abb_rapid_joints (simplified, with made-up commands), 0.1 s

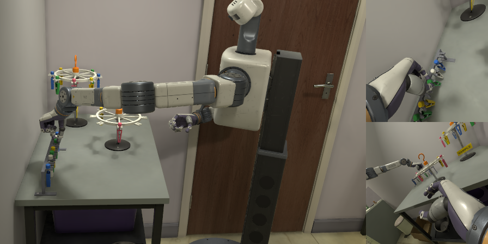R joints -34 47 -11 122 140 -34 -39, 292 -115 74, -15 97 -20, 97 19 18, 44, tips 15 17 124, 24 76 125, 7 76 126, -10 40 66, -21 39 60. L joints 91 46 -107 77 86 -38 14, 692 274 108, 0 0 -100, -94 34 0, 3, tips 15 -33 125, 16 -58 125, 6 -43 72, -10 -40 64, -21 -39 57. Torso joints 684. Base. Camera -23 1523 748, 17 -92 -36, -97 -22 10
T_ROB_R: MoveAbsJ [-33.8,47.4,-10.6,121.9,139.6,-33.5,-38.9], v10, fine, tool0;
T_ROB_R: g_MoveTo 43.7;
T_ROB_R: Set_thumb [15.2,17.4,124.2];
T_ROB_R: Set_index [23.9,76.2,125.2];
T_ROB_R: Set_middle [6.8,75.9,125.5];
T_ROB_R: Set_ring [-9.7,39.8,65.8];
T_ROB_R: Set_little [-21.4,38.8,59.7];
T_ROB_L: MoveAbsJ [91.4,46.4,-106.9,76.5,85.7,-38.3,14.4], v10, fine, tool0;
T_ROB_L: g_MoveTo 2.9;
T_ROB_L: Set_thumb [15.2,-33.0,124.6];
T_ROB_L: Set_index [15.9,-58.4,125.4];
T_ROB_L: Set_middle [6.1,-43.5,71.8];
T_ROB_L: Set_ring [-9.9,-40.2,63.9];
T_ROB_L: Set_little [-21.4,-39.5,57.3];
Set_torso [683.8];
Set_base [0.0,0.0,0.0];

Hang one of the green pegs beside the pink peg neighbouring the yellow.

T_ROB_R: MoveAbsJ [-33.8,47.4,-10.6,121.9,139.6,-33.6,-39.0], v10, fine, tool0;
T_ROB_R: g_MoveTo 43.3;
T_ROB_R: Set_thumb [15.3,17.1,124.2];
T_ROB_R: Set_index [23.2,75.9,125.2];
T_ROB_R: Set_middle [6.8,76.6,125.5];
T_ROB_R: Set_ring [-9.8,40.3,65.9];
T_ROB_R: Set_little [-21.2,38.8,59.8];
T_ROB_L: MoveAbsJ [92.6,48.2,-107.5,81.3,82.4,-38.9,18.9], v200, fine, tool0;
T_ROB_L: g_MoveTo 0.0;
T_ROB_L: Set_thumb [15.1,-41.7,122.7];
T_ROB_L: Set_index [16.7,-50.6,123.9];
T_ROB_L: Set_middle [6.1,-43.5,68.9];
T_ROB_L: Set_ring [-9.9,-40.2,61.0];
T_ROB_L: Set_little [-21.2,-39.4,55.7];
Set_base [0.0,-0.1,0.0];
